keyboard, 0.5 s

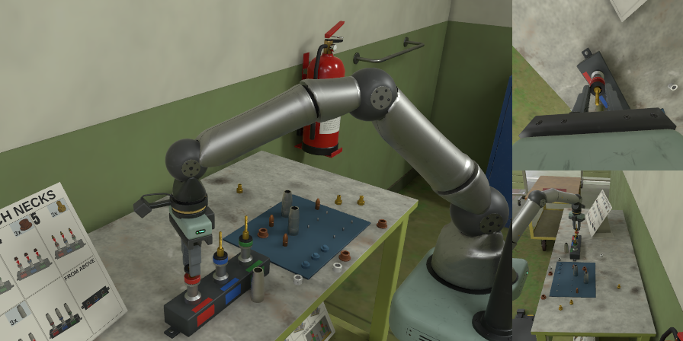R -113 574 794, 0 100 0, -46 0 89, 28. Base. Camera 1525, 1 42 91, 100 -2 0

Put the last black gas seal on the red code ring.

> f13 x27
